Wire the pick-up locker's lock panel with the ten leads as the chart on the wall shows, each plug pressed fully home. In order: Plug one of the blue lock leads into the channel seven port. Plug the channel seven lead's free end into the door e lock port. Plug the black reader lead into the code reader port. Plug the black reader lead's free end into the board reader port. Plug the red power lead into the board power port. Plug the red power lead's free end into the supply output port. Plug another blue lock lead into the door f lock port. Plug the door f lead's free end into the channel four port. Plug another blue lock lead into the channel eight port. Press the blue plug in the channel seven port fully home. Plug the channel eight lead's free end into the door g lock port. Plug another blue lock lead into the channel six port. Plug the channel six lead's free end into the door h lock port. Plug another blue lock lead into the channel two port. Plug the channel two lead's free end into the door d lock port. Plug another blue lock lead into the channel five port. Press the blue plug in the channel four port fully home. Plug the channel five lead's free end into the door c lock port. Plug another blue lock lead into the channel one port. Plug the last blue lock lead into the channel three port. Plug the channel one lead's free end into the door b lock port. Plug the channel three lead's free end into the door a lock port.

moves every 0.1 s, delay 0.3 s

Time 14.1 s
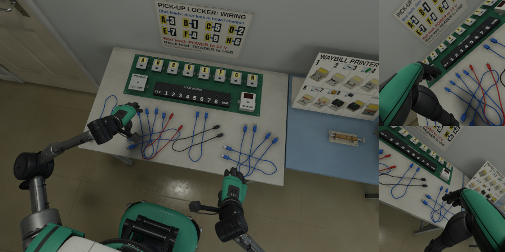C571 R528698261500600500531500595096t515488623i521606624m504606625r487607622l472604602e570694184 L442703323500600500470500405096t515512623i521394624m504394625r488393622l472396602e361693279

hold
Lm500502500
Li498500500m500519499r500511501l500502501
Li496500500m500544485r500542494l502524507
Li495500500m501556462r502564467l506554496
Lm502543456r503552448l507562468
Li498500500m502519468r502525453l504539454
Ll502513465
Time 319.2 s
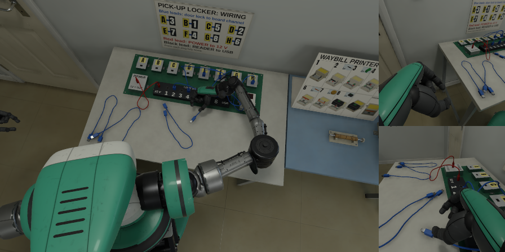C571 R506747357462578450420499560018t515524625i515569626m506544574r490541566l479539559e561688290 L317712324560580491478506403009t515471624i515436626m507457574r490460566l479461559e313681229

hold
hold
R500508495501502499500t500501500i500499500
R500516491502504498500
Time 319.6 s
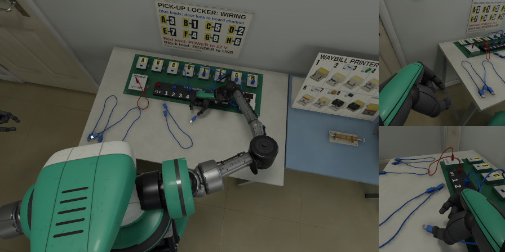C571 R505752355462578450421500561018t515524625i515569626m506544574r490541566l479539559e561688290 L317712324560580491478506403009t515471624i515436626m507457574r490460566l479461559e313681229

R500521488502505498500
R499521488502505498500
R498519491
R498515495501501499500
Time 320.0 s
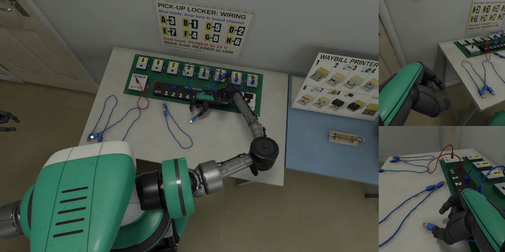C571 R505755353462579452422500563017t515525625i515569626m506544574r490541566l479539559e562688288 L317712324560580491478506403009t515471624i515436626m507457574r490460566l479461559e313681229

R498508498
hold
hold
hold
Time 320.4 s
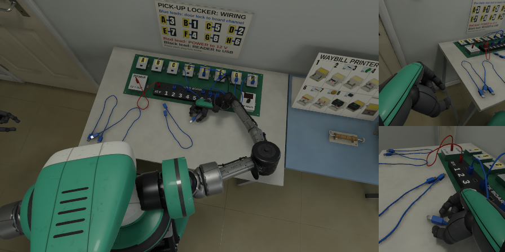C571 R504763350461581455425501566016t515525625i515569626m506544574r490541566l479539559e563689285 L317712324560580491478506403009t515471624i515436626m507457574r490460566l479461559e313681229

hold
Rt500506500i500493500
hold
Ri501493500
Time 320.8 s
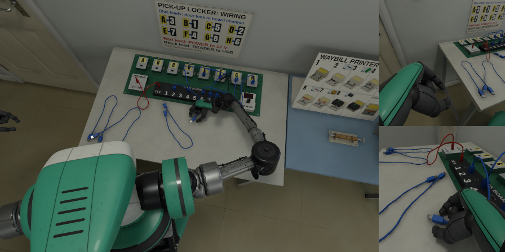C571 R504763350461581456425501566016t515525625i515569626m506544574r490541566l479539559e563689285 L317712324560580491478506403009t515471624i515436626m507457574r490460566l479461559e313681229

Rt500505500i501493500
Rt500505500i501493500
Rt500505500i501493500
Rt500501499
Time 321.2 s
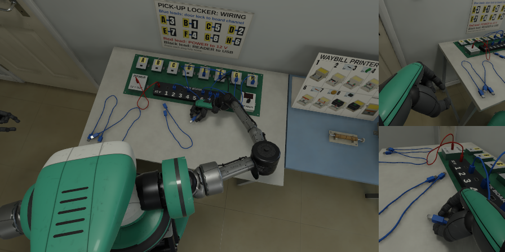C571 R504763350461581456425501566006t515531625i516561626m506544574r490541566l479539559e563689285 L317712324560580491478506403009t515471624i515436626m507457574r490460566l479461559e313681229

Rt501512496i502486495m500499499r500500499l500500499
Rt502522492i504477490m500500497r500500497l501500498
Rt503529489i505472486l501501497
Rm500500497r500500497
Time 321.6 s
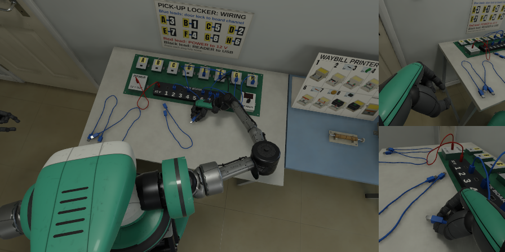C571 R504763350461581456425501566003t515532625i516557627m506544574r490541566l479539559e563689285 L317712324560580491478506403009t515471624i515436626m507457574r490460566l479461559e313681229

Rm500500497r500500497l501501497
Ri505473487m500500497
Rm500500497r500500497l500500498
Rm500500497r500500497l500500498
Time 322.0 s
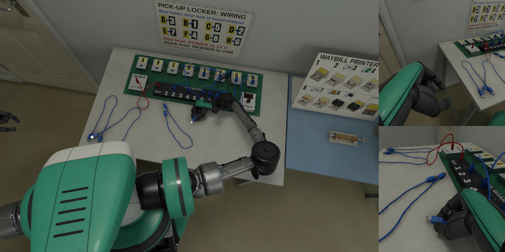C571 R504763350461581456425501566001t515534625i516555626m506544570r490541562l479540556e563689285 L317712324560580491478506403009t515471624i515436626m507457574r490460566l479461559e313681229

R500494500
R500483500m500500497r500501497l500501498
R500471502498499498500
R499461505495498493500
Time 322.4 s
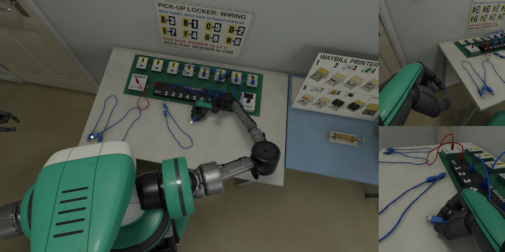C571 R504763350461581456425501566001t515534625i516555626m506544567r490541559l479540553e563689285 L317712324560580491478506403009t515471624i515436626m507457574r490460566l479461559e313681229

R497456508492496487500m500501498r499501499l500501499
R495454511490495481500
R494456514489495477500
R494459517490496473500e482484541
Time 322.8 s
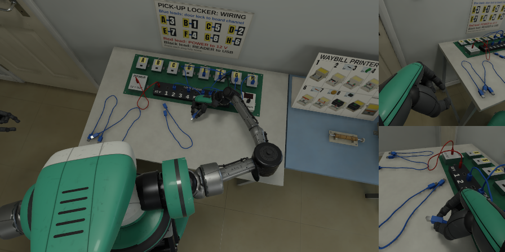C571 R504748351470581450424511564001t515534625i517555626m506544564r490542557l479541552e563687285 L317712324560580491478506403009t515471624i515436626m507457574r490460566l479461559e313681229

R493464520492498471500e477479543
R492469524495500470500e471476545
R491476528498502469500
R491484531501503468500
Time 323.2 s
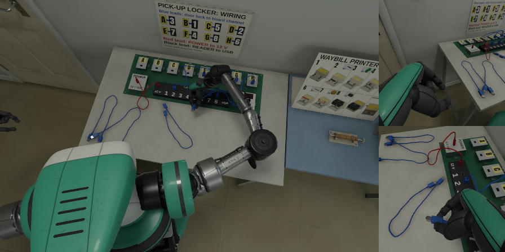C571 R503732358502579439431546557001t515534625i517555626m506545563r490542556l478542551e556682300 L317712324560580491478506403009t515471624i515436626m507457574r490460566l479461559e313681229

R491491533505504469500
R492496534508505469500
R492499533512506470500
R492502532515506472500e464487522
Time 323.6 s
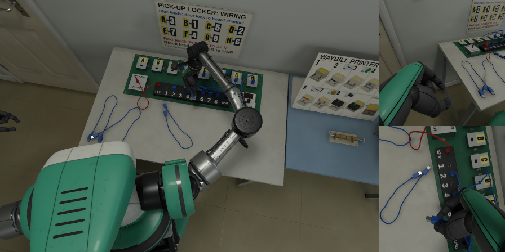C571 R501724370532572439459569560001t515534625i517555626m506545563r490542556l478542551e542673316 L317712324560580491478506403009t515471624i515436626m507457574r490460566l479461559e313681229

R493504532518506474500e466487517
R494506532521506475500
R494508531523506477500
R494512531525505479500
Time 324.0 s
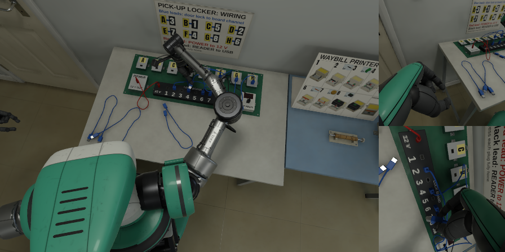C571 R499725384554566448493565576001t515534625i517555626m506545563r490542556l478542551e527668325 L317712324560580491478506403009t515471624i515436626m507457574r490460566l479461559e313681229

R494514531526504482500
R494517531527503484500
R494520531528502487500
R494524530527501489500
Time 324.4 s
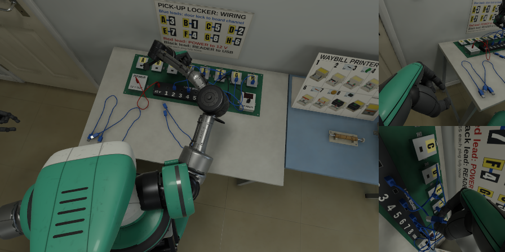C571 R497728397569563466515534593001t515534625i517555626m506545563r490542556l478542551e515668330 L317712324560580491478506403009t515471624i515436626m507457574r490460566l479461559e313681229

R496528527522500492500
R497533523514500495500
R498533517507500497500
R499530509
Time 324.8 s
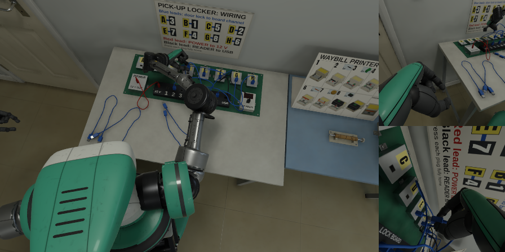C571 R495737410578561486520497598001t515534625i517555626m506545563r490542556l478542551e505675334 L317712324560580491478506403009t515471624i515436626m507457574r490460566l479461559e313681229

R500521504
R500510501
hold
hold
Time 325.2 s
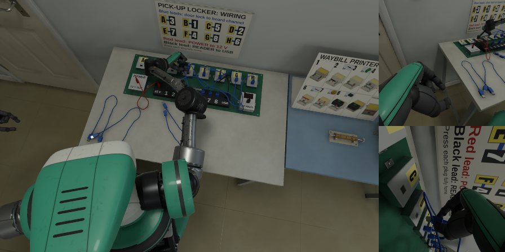C571 R494749415579560489520491598001t515534625i517555626m506545563r490542556l478542551e499685336 L317712324560580491478506403009t515471624i515436626m507457574r490460566l479461559e313681229

hold
hold
hold
hold
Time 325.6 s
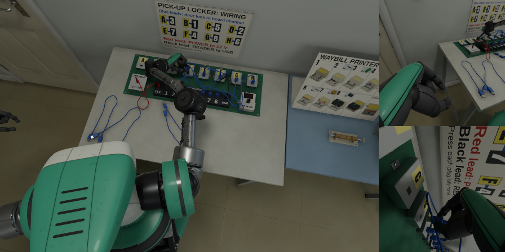C571 R494749415580560490520491598001t515534625i517555626m506545563r490542556l478542551e499685336 L317712324560580491478506403009t515471624i515436626m507457574r490460566l479461559e313681229

hold
R500502501501501500500
R500505502501502501500
R500507501
R500507500
R500506500
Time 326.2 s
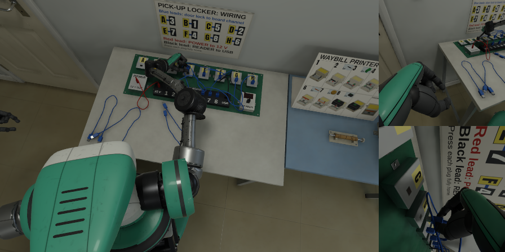C571 R494750416579560490521490597001t515534625i517555626m506545563r490542556l478542551e498686336 L317712324560580491478506403009t515471624i515436626m507457574r490460566l479461559e313681229

R500506500
R500506500
R500505500
hold
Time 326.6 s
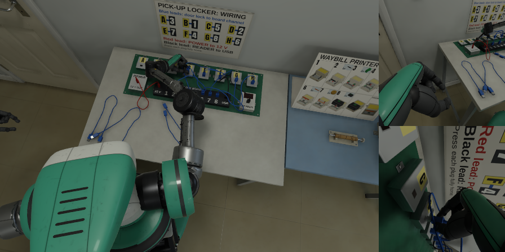C571 R494753416579561489522490597001t515534625i517555626m506545563r490542556l478542551e497688336 L317712324560580491478506403009t515471624i515436626m507457574r490460566l479461559e313681229

hold
R501502499500500500500
hold
hold
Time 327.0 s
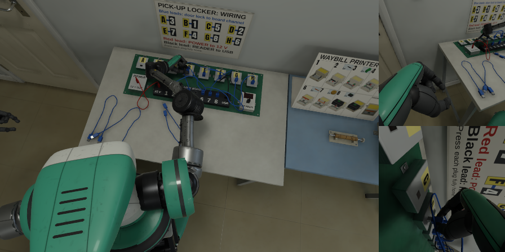C571 R494754416579561489521490597001t514534625i516555626m506545563r490542556l478542551e497689336 L317712324560580491478506403009t515471624i515436626m507457574r490460566l479461559e313681229

R500503499500501500500t505531486i506469484r500501499
R500504498t505534484i506466481
R500506497t505535484i507466481
R501508496500500501500i507465481
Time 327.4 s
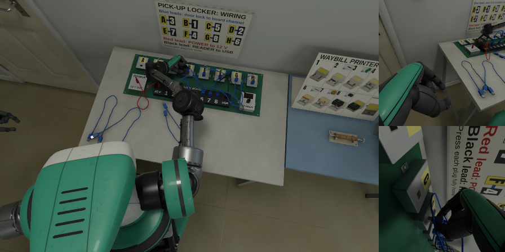C571 R494754416579560489521489597001t514534625i516556626m506545563r490542556l478542551e497689336 L317712324560580491478506403009t515471624i515436626m507457574r490460566l479461559e313681229

R501509496
R501509495
R501511495
R501513494t506533484i508462480
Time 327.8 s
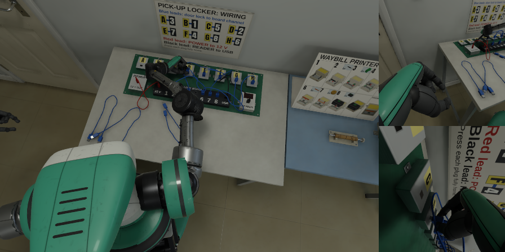C571 R494755415579561489522488597000t513536624i516557626m506545563r490543556l478542551e497689336 L317712324560579491478506403009t515471624i515436626m507457574r490460566l479461559e313681229

R501513494
R502513495
hold
hold
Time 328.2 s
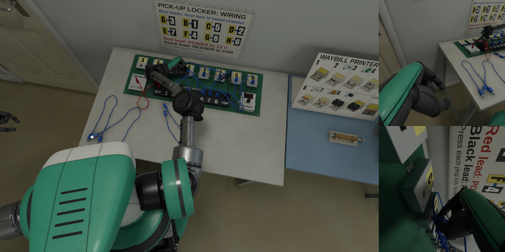C571 R494756415579561490522487597000t512538624i515559627m506545563r490543556l478542551e497690336 L317712323560579491478506403009t515471624i515436626m507457574r490460566l479461559e313681229

hold
R502505499
R502502502
R502500502
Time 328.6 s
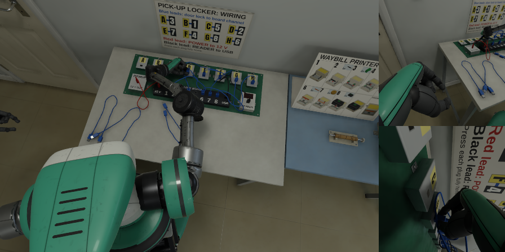C571 R494758414579561490522487597000t511540623i515560627m506545563r490543556l478542551e497690336 L317712324560579491478506403009t515471624i515436626m507457574r490460566l479461559e313681229

R502498501
hold
hold
hold
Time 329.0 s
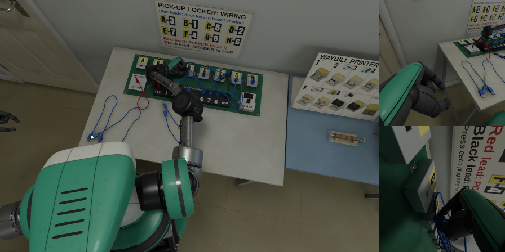C571 R494757415578561489522489597000t512538624i515559627m506545563r490543556l478542551e497690335 L317712324560580491478506403009t515471624i515436626m507457574r490460566l479461559e313681229

Rt507532485i508463481
R501500500t505524490i505471486m500500502r500499502l500499501
Rt504506497i502490495m500499505r500498506l500499503
R500499500t503494500i500505498m500497508r500497507l501497506
R495492501t502493500i498507498m500499508r500499507l501498507
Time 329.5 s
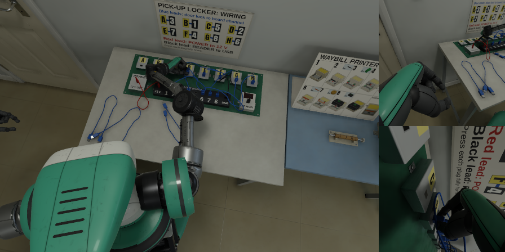C571 R494757415578561489522489597000t512537624i516558627m506545563r490543556l478542551e497690336 L317712324560580491478506403009t515471624i515436626m507457574r490460566l479461559e313681229

R487482502t502493501i498507499m500500506
R479470502499500500500r500501503
R475463501496499501500t500498500i500501500m500500502r500500502l500500501
R478461499487495503500t500501500l500500501
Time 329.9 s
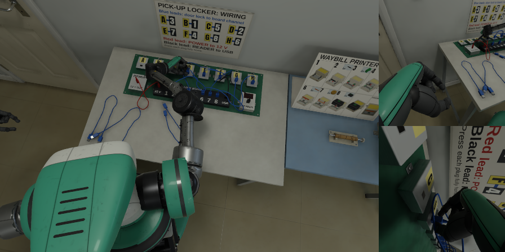C571 R492754416578561489522489597008t515531624i515564625m507543572r490540564l479539558e496689336 L317712324560580491478506403009t515471624i515436626m507457574r490460566l479461559e313681229

R485464496477491505500t500501500
R491468493471487508500
R495471490470485509500i500499501e510479498
R496475486471483510500
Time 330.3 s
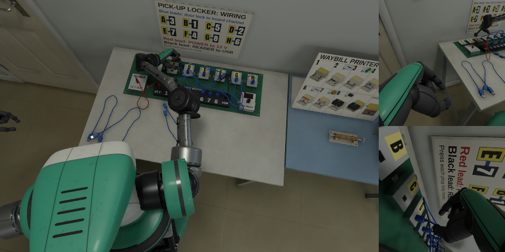C571 R483739415577561483516507598010t515529624i515565625m507543574r490540566l478539560e493682336 L317712324560579491478506403009t515471624i515436626m507457574r490460566l479461559e313681229

R495479482472482512500
R494484479474480513500
R494488476476479514500
R495492475478477516500
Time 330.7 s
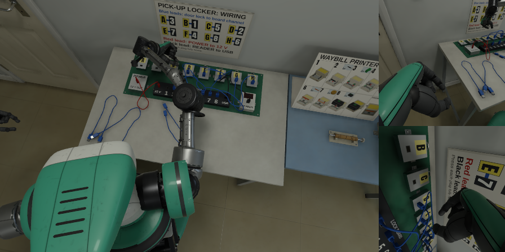C571 R481729410575562475494543590009t515530624i515564626m507543574r490540566l478539560e497676335 L317712324560579491478506403009t515471624i515436626m507457574r490460566l479461559e313681229

R495494474480476517500
R495495473484475518500e532500492
R495496472486474520500e534503490
R495497472490474521500e536506488
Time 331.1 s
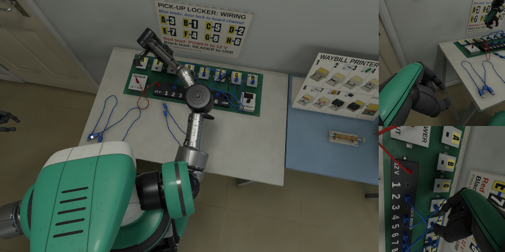C571 R478724400568570477454565560009t515530624i515564626m507543574r490540566l478539560e510673333 L317712324560579491478506403009t515471624i515436626m507457574r490460566l479461559e313681229

R496499472493474521500e537510485
R496500471497473522500e539512482
R496501470500473522500
R497504469504474522500
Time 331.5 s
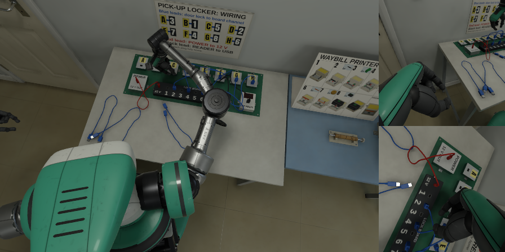C571 R475724389553584489420554527009t515530624i515564626m507543574r490540566l478539560e524675328 L317712324560579491478506403009t515471624i515436626m507457574r490460566l479461559e313681229

R497505469508476522500
R497509468511477521500
R496513468514477520500
R497520470517479519500
